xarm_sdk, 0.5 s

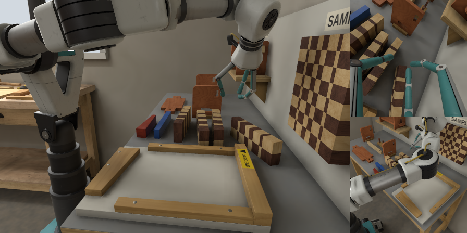R 669 131 162, -11 60 -79, 97 23 4, 34, tips 0 -49 199, 9 6 200, -9 6 200. Camera 682 -630 324, -28 91 -31, 95 30 -1
arm.set_servo_cartesian([669.4, 131.5, 162.3, 177.2, -37.8, 105.1])
arm.set_gripper_position(166)
arm.move_thumb(0.0, -48.9, 199.2)
arm.move_index(9.3, 5.6, 199.5)
arm.move_middle(-9.2, 5.6, 199.5)

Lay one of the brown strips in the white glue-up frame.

arm.set_servo_cartesian([638.3, 112.4, 158.5, 189.4, -41.8, 99.6])
arm.set_gripper_position(168)
arm.move_thumb(0.0, -49.4, 199.4)
arm.move_index(9.4, 5.4, 199.3)
arm.move_middle(-9.4, 5.4, 199.3)
